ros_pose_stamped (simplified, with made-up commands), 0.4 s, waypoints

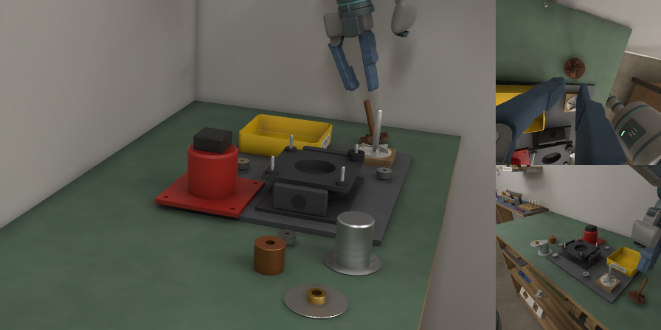R 644 -198 125, -28 -5 -96, -95 -16 28, 24. Camera 40 1086 488, 53 -77 -36, -82 -58 4
pose: {position: {x: 0.6442, y: -0.1982, z: 0.1248}, orientation: {x: 0.754, y: -0.640, z: -0.093, w: 0.110}}
gripper: {position: 0.0235}

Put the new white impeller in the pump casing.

pose: {position: {x: 0.6225, y: -0.1669, z: 0.1313}, orientation: {x: 0.582, y: -0.808, z: -0.077, w: 0.055}}
